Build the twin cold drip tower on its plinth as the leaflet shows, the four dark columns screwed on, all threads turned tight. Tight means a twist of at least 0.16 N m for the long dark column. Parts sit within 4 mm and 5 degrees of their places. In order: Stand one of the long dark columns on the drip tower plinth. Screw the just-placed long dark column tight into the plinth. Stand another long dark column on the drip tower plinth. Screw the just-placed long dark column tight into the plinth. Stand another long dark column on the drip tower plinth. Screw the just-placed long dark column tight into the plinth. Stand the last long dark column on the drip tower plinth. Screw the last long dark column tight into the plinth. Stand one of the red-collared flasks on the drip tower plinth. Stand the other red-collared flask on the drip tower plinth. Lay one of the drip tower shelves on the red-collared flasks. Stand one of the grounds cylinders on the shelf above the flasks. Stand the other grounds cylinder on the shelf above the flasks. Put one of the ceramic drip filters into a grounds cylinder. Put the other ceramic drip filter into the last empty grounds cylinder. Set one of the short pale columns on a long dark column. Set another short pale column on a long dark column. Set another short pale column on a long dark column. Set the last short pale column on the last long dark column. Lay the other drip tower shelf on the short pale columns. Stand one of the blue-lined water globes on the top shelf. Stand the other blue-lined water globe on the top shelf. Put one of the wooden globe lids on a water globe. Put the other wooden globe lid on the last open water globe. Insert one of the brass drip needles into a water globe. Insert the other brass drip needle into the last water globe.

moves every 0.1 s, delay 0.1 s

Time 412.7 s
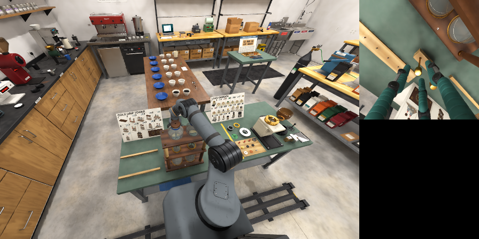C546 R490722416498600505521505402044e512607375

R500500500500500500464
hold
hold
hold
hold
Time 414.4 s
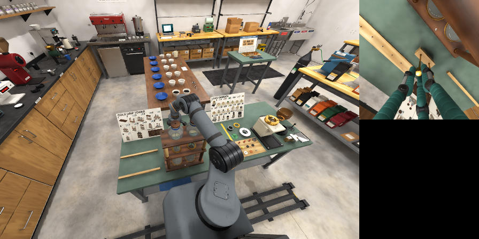C546 R490710416498600505522506403016e513598373

R500465500
R500456500500500499500
R501450499
R500446499
R501446499
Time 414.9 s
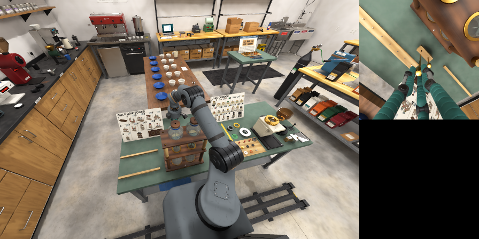C546 R490686415498600506522506403016e516579366

R503446497
R504446495
R506447492500500499500
R508448490
R510449487
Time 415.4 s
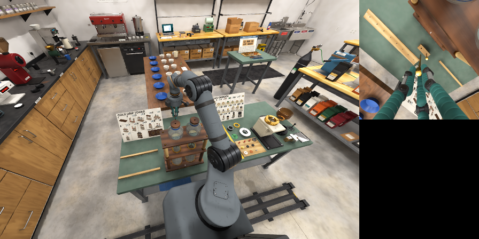C546 R492656413499600506522507403016e521564357

R512449485
R514451483
R515452482
R515451482
R514451482
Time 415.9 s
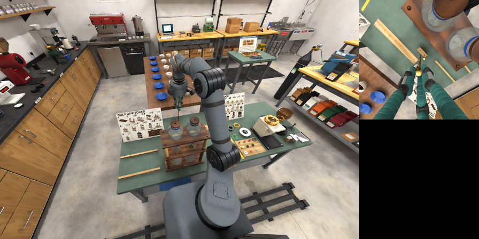C546 R499628404498600507522507403016e527553345

R514452481499501498500
R515452481
R515451481
R516452481
R518457478
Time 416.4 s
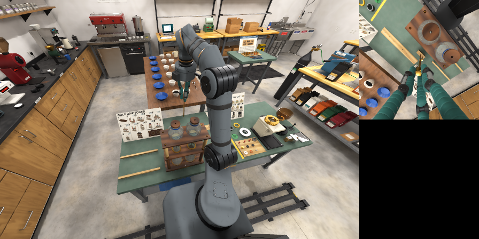C546 R507603395499600507521507403016e530548338

R522462473
R526470469
R526479468499500499500
R521494475
R513506485499500499500
